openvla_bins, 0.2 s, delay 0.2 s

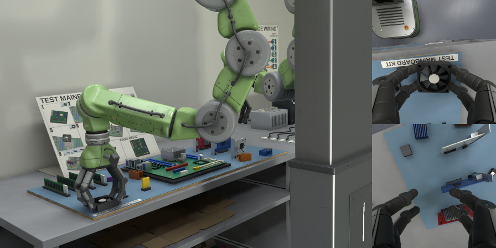R 189 -10 1719, 4 99 16, -87 11 -47, 56, tips 19 -36 146, 18 36 147, -18 36 147, -18 -36 147. L -216 196 1142, 4 99 17, -79 13 -60, 54, tips 18 35 146, 18 -35 146, -18 -35 146, -18 35 146. Base. Camera 1258, -4 -99 -16

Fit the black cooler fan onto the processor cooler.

128 128 128 128 128 128 113 128 128 128 128 128 128 128 128 128 128 128 128 134 99 142 127 126 127 79 128 128 128 128 128 128 128 128 128 128 128 128 128 128 128
